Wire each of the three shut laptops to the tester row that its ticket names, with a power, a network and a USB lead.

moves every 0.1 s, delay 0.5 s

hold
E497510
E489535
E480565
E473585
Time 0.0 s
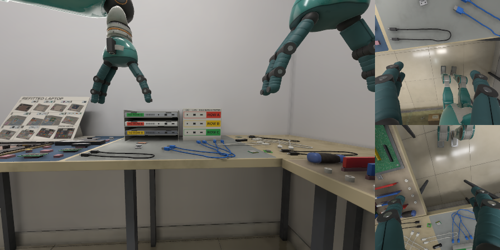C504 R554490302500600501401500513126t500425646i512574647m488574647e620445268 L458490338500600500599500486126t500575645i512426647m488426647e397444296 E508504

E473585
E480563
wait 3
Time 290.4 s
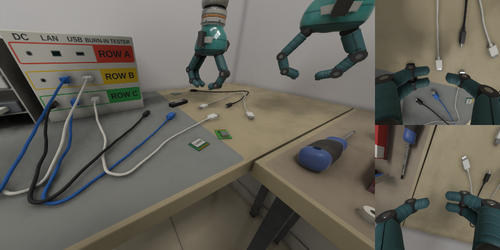C529 R569515325503600507421498562028t500477630i512522631m488522631e624468275 L516525344493600496566501425027t500523630i512479631m488479630e459467304 E500529

L501508500
L502516499500501501500e503505498
L502518498
L501515499500501500500
L500515500
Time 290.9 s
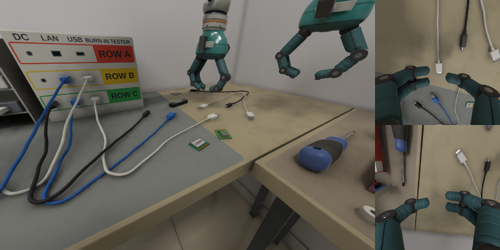C529 R569514325504600506433498574028t500477630i512522631m488522631e624468275 L517526345494600497566502425027t500523630i512479631m488479630e459468304 E500529

L500513500
L500511500
L500509500
L500507500
L500505500
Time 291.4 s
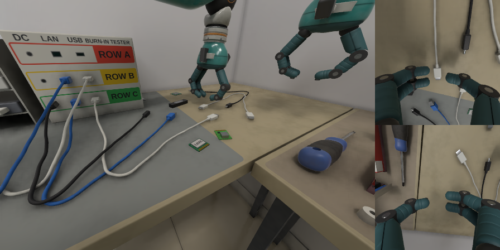C529 R569515325504600506433498574028t500477630i512522631m488522631e624468275 L518533344493600497566502424027t500523630i512479631m488479630e461471303 E500529

L500503500
hold
hold
Lt500494500i500505500m500505500
hold
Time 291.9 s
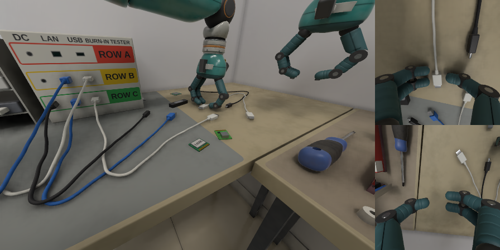C529 R569515325504600506433498574028t500477630i512522631m488522631e624468275 L518539345493600496565502424027t500523630i512479631m488479630e461474303 E500529

hold
Lt500497500i500505500m500505500
Lt500498500i500505500m500505500
Lt500498500m500505500
Lt500502500i500504500m500500501
Li500504500m500499500
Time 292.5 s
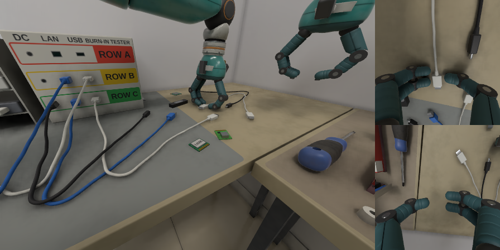C529 R569515325504600506433498574028t500477630i512522631m488522631e624468275 L518539345493600497565502424020t500519629i512481630m488482630e461474303 E500529

Li500504500
Li500504500
Li500504500
Li500504501
Lt500497499i500501500m500502499
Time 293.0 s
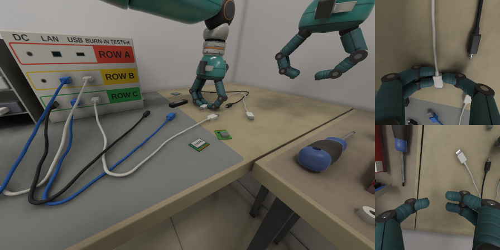C529 R569515325504600506433498574028t500477630i512522631m488522631e624468275 L518539345493600496565502424012t500516629i512488630m488486631e461474303 E500529

Lt500492497i500503498m500506497
Lt500488494i500506495m500509495
Lt500488494i500508495m500510495
hold
Lt500489494
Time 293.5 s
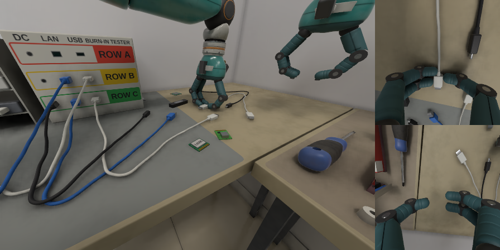C529 R569515325504600506433498574028t500477630i512522631m488522631e624468275 L518539345493600497565502424012t500518629i512492630m488485631e461474303 E500529

hold
hold
R495500501500513500500 L500495500
R491500501500526500500 L500489500
R488501502500532500500 L499486501500501500500
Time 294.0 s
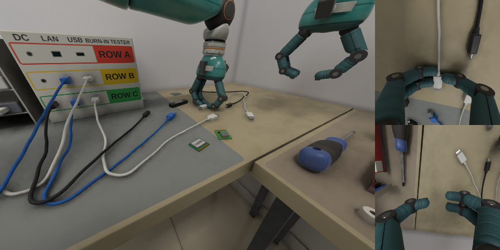C529 R569515325504600506433498574028t500477630i512522631m488522631e624468275 L518539344493600496565502424009t500516629i512493630m488487630e461474303 E500529

R489501502500532499500 L497486503500502500500
R489501502500532500500e489500511 L493484508500506500500
R489501501500533500500 L489482512500510500500
R489501501500532500500 L488485513500511500500
R489501502500532500500e492493508 L490491510500509500500
R490501502500532500500e493490507 L495495506500505500500
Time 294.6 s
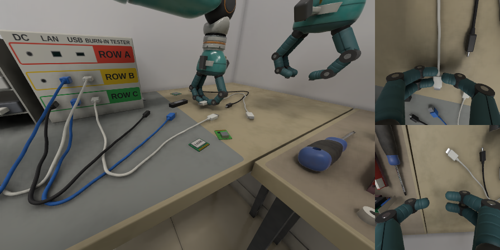C529 R566515326506600504458498591028t500477630i512522631m488522631e621469278 L518536345493600497565502424008t500515629i512493630m488487630e461472303 E500529

R490500502501532499500 L498498502
R489501501500532500500
R489501501500533500500
R490501502500533500500
R489501502501532500500
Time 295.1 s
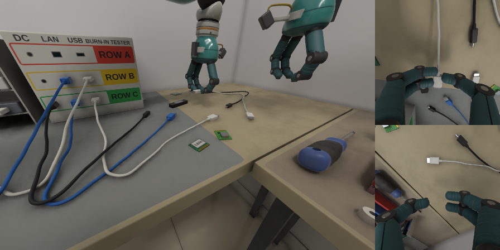C529 R560516327507600500516499599028t500477630i512522631m488522631e616469283 L513528350493600498553502415008t500515629i512493630m488487630e459469304 E500529

R489500502501532500500
R489500501500532500500
R490501501500532500500
R489503501500531499500e494500504
R488511502500529500500
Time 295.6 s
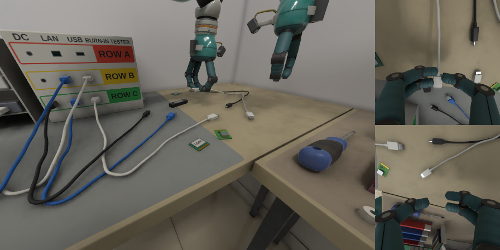C529 R554516327506600496569499572028t500477630i512522631m488522631e611469287 L512528350493600498552502414008t500515629i512493630m488487630e459468304 E500529

R488519502500524500500
R490526501500516500500
R492524501500509500500
R496516500500504500500
hold
